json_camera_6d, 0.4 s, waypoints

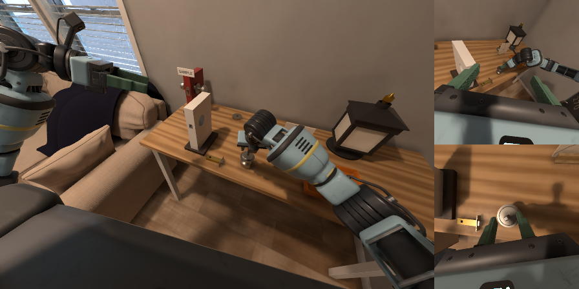R 136 17 616, 6 35 94, 99 9 -10, 41. L -192 -158 374, 89 10 45, 35 50 -79, 110. Base. Camera 576, 0 -70 -71
{"right": {"position": [0.136, 0.017, 0.616], "rotation": [0.117, -0.933, 0.341, 0.991, 0.089, -0.096], "gripper": 0.041}, "left": {"position": [-0.192, -0.158, 0.374], "rotation": [0.306, -0.859, -0.411, 0.349, 0.503, -0.790], "gripper": 0.110}, "base": [0.000, 0.000, 0.000]}

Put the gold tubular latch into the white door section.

{"right": {"position": [0.137, 0.024, 0.635], "rotation": [0.125, -0.932, 0.340, 0.990, 0.095, -0.102], "gripper": 0.041}, "left": {"position": [-0.192, -0.158, 0.374], "rotation": [0.305, -0.859, -0.412, 0.349, 0.503, -0.791], "gripper": 0.110}, "base": [0.000, 0.000, 0.000]}
